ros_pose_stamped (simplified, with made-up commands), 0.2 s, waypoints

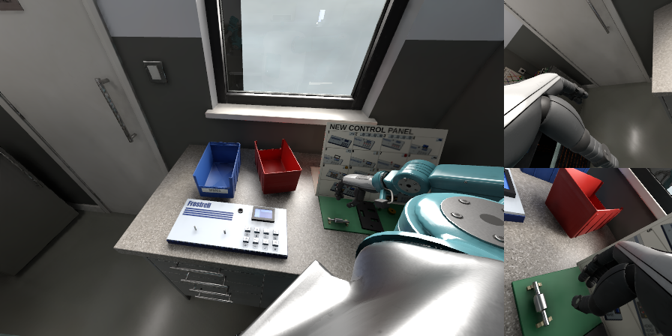R 209 -536 87, 0 0 -100, 98 -19 0, 24, tips 15 27 125, 24 65 126, 6 67 126. L 419 320 352, 0 0 -100, -100 0 0, 96, tips 15 12 123, 21 -106 124, 4 -106 125. Base. Head -37 41. Camera 105 -50 564, 60 -45 -66, -60 -80 0
right_pose: {position: {x: 0.2091, y: -0.5360, z: 0.0874}, orientation: {x: -0.770, y: -0.638, z: -0.001, w: 0.000}}
right_gripper: {position: 0.0237}
right_thumb: {thumb_x: 0.0151, thumb_y: 0.0272, thumb_z: 0.1246}
right_index: {index_x: 0.0239, index_y: 0.0652, index_z: 0.1257}
right_middle: {middle_x: 0.0059, middle_y: 0.0665, middle_z: 0.1255}
left_pose: {position: {x: 0.4190, y: 0.3203, z: 0.3518}, orientation: {x: 0.707, y: -0.707, z: 0.000, w: 0.000}}
left_gripper: {position: 0.0960}
left_thumb: {thumb_x: 0.0152, thumb_y: 0.0120, thumb_z: 0.1231}
left_index: {index_x: 0.0212, index_y: -0.1057, index_z: 0.1242}
left_middle: {middle_x: 0.0041, middle_y: -0.1062, middle_z: 0.1253}
base: {forward: 0.0000, left: 0.0000, turn_left: 0.000}
head: {pan: -0.643, tilt: 0.719}

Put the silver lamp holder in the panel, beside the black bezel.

right_pose: {position: {x: 0.1735, y: -0.5918, z: 0.0884}, orientation: {x: -0.842, y: -0.539, z: -0.001, w: 0.000}}
right_gripper: {position: 0.0187}
right_thumb: {thumb_x: 0.0151, thumb_y: 0.0291, thumb_z: 0.1246}
right_index: {index_x: 0.0239, index_y: 0.0642, index_z: 0.1258}
right_middle: {middle_x: 0.0059, middle_y: 0.0645, middle_z: 0.1255}
left_pose: {position: {x: 0.4193, y: 0.3202, z: 0.3518}, orientation: {x: 0.707, y: -0.707, z: 0.000, w: 0.000}}
